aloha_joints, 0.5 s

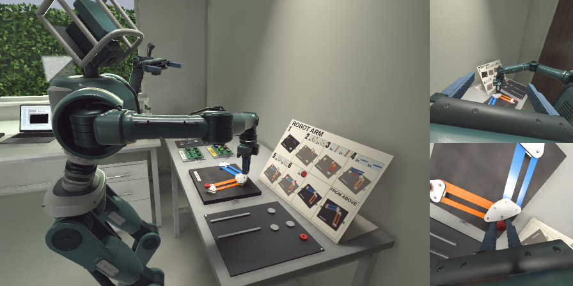R joints 90 16 -102 68 -86 79 -87, 554 -75 77, 1 -1 -100, 66 75 0, 20. L joints 6 58 55 132 -56 71 -14, 305 278 453, 59 -81 -7, -81 -58 -12, 110. Torso joints 372. Base. Camera 170 -864 523, 28 89 -36, 96 -29 2
[0.100, 1.004, 0.968, 2.310, -0.973, 1.240, -0.249, 1.00, 1.575, 0.275, -1.776, 1.191, -1.504, 1.380, -1.510, 0.18, 0.372, 0.000, 0.000, 0.000]

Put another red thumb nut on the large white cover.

[0.100, 1.002, 0.968, 2.310, -0.973, 1.240, -0.250, 1.00, 1.565, 0.257, -1.775, 1.179, -1.506, 1.376, -1.539, 0.00, 0.373, 0.000, 0.000, 0.000]
